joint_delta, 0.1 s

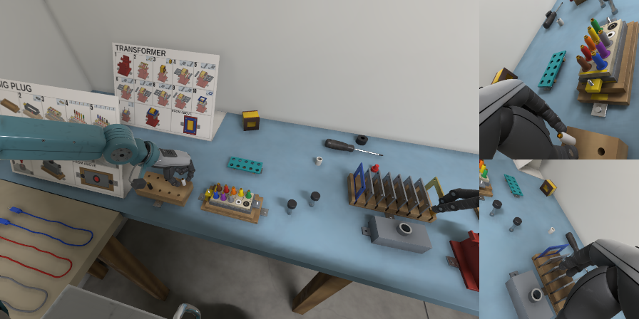R joints 60 93 -64 129 79 -46 10, 384 -335 194, 0 -1 -100, 87 50 0, 96, tips 15 -12 123, 21 106 124, 4 106 125. L joints 89 65 -119 105 73 -22 8, 453 285 51, 0 0 -100, -77 64 0, 9, tips 15 -30 124, 15 -64 125, 6 -43 74. Torso joints 383. Base. Head 15 48. Camera 120 20 578, 65 17 -74, 26 -97 0

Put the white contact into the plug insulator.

L500500500501499499501496t500495500i500505500m500500500 B500500500
